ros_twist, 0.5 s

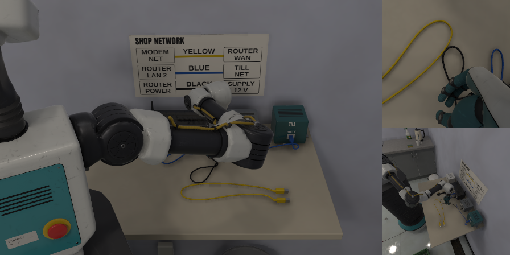R 299 -587 67, -16 -56 -81, 22 78 -58, 12, tips 15 33 124, 23 60 125, 6 60 125, -10 40 66, -21 39 59. Base. Camera -691 -45 994, 74 -32 -59, -41 -91 -2

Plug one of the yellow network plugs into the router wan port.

twist: {linear: {x: -0.054, y: 0.010, z: -0.007}, angular: {x: 0.26, y: 0.27, z: 1.14}}
gripper: {position: 0.011}
thumb: {thumb_x: 0.000, thumb_y: 0.000, thumb_z: 0.000}
index: {index_x: 0.000, index_y: 0.000, index_z: 0.000}
middle: {middle_x: 0.000, middle_y: 0.000, middle_z: 0.000}
ring: {ring_x: 0.000, ring_y: 0.000, ring_z: 0.000}
little: {little_x: 0.000, little_y: 0.000, little_z: 0.000}
cmd_vel: {linear: {x: 0.000, y: 0.000}, angular: {z: 0.000}}
